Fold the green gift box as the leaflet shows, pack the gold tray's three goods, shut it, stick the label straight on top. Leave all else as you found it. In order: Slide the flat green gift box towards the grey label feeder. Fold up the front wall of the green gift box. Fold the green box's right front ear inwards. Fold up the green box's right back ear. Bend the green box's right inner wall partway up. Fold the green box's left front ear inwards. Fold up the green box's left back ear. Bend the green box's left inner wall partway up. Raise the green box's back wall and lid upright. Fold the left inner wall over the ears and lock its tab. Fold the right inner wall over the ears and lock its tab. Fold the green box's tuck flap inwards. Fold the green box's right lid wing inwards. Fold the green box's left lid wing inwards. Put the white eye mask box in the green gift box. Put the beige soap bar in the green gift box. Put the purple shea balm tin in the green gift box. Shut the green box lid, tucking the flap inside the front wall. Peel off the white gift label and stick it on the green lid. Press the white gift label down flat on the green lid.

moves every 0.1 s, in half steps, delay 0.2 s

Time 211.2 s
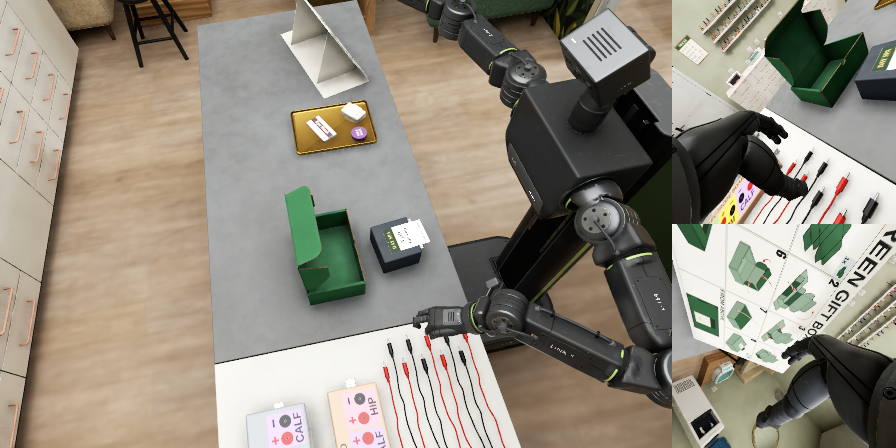C560 R494719621471522593413534465074t513496604i520583605m505583605r492534556l482533550e580701538 L546745326491600501598509485060t512497604i520424605m505425605r492466556l482467550e640702288

R525510469494500499500
R545524440490500499500
R568536409486500496500
R580542389483500495500
R580544375479498495500
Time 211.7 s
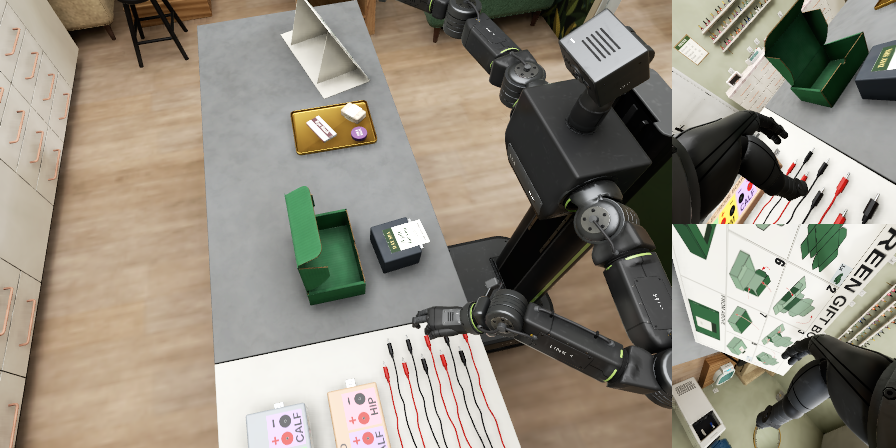C560 R496721618471524593413534464074t513496604i520583605m505583605r492534556l482533550e587701541 L546745326491600501599509485060t512497604i520424605m505425605r492466556l482467550e640702288

R575546364475498494500
R564544358471498494500
R555542353469498493500
R541538350465498493500
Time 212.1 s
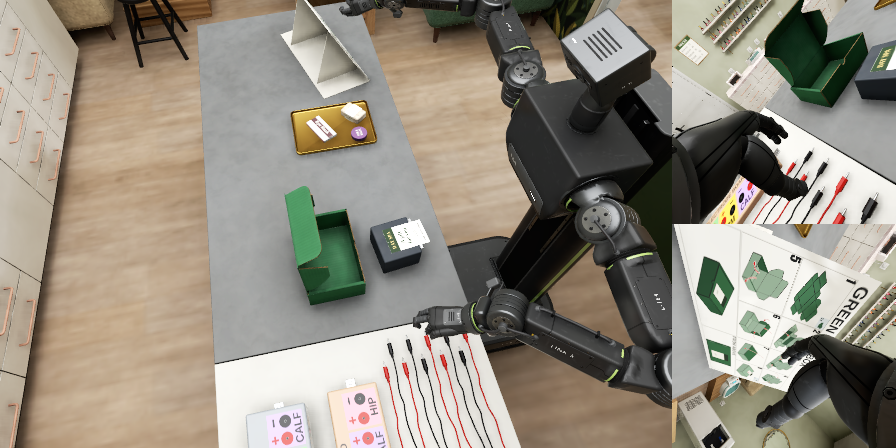C560 R508728600471534590414533460074t513496604i520583605m505583605r492534556l482533550e609698545 L546745326491600501598509485060t512497604i520424605m505425605r492466556l482467550e640702288

R527536348463498490500
R511536348459498490500
R497538348457498489500
R478540351455498489500
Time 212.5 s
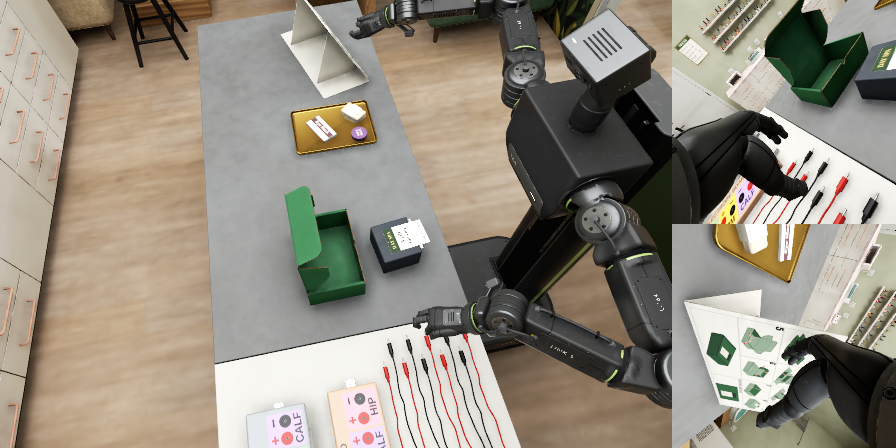C560 R515735576472550582416528454074t513496604i520583605m505583605r492534556l482533550e619696544 L546745326491600501598509485060t512497604i520424605m505425605r492466556l482467550e640703288

R463544355453498489500
R446548360453498489500
R433552370453498489500
R421556381453498489500
